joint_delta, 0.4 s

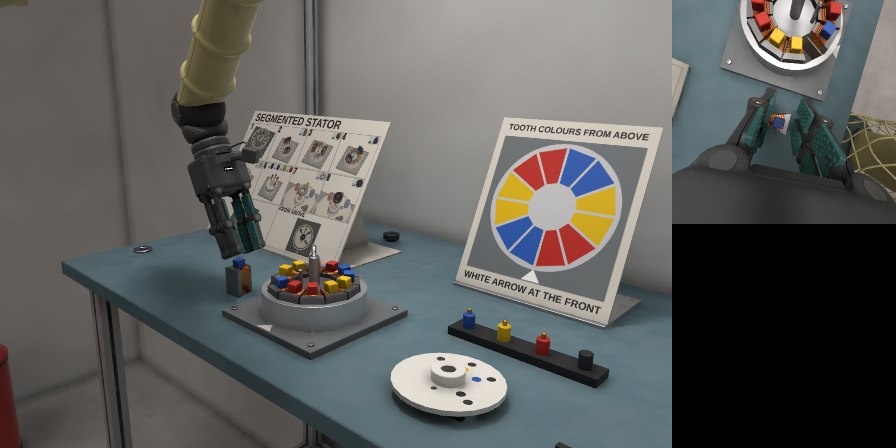R joints 125 15 44 115 -73 -72 168, 625 -78 90, 2 -42 -91, -100 -4 -1, 30. Torso joints 656. Base. Camera 92 -854 368, 67 70 -26, 72 -69 0

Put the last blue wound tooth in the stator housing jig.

R487495495498489507508500 B500500500
